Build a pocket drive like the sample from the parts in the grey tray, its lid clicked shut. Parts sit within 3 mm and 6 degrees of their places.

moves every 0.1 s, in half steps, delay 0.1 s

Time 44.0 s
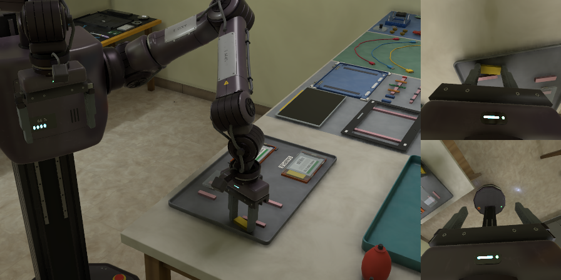C529 R430619473500600500414500449110e353554489 L521691493500600500433500574047e514586560

L497492500
L497482503500500500495
L498472514
L499466537500496500500
L504468571500492500500
L508480606500488500500
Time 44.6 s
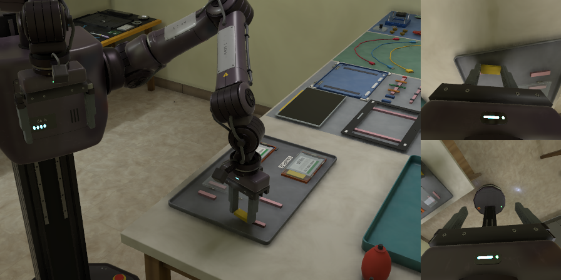C529 R430619472500600500414500449110e353554489 L521686497500600500432500573046e513584566

L507490621500486500500e512532623
L504496622500486500500
L505500612503488500500
L504502589503490500500
L503504572503492500500e487534563
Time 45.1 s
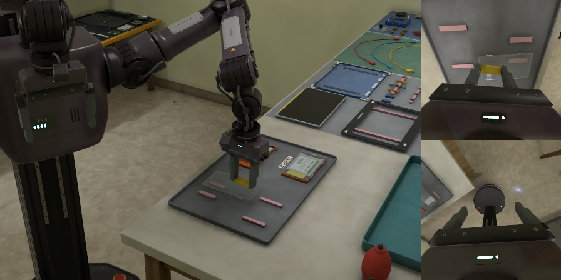C529 R430619473500600500414500449110e354554489 L524683527499600499423500564046e515595599

L503504566503492497500e472494550
L503504569501492499500e455456545
L502506585500492500500e435430544
L503508596500490500500e428436545
L502508579500490500500
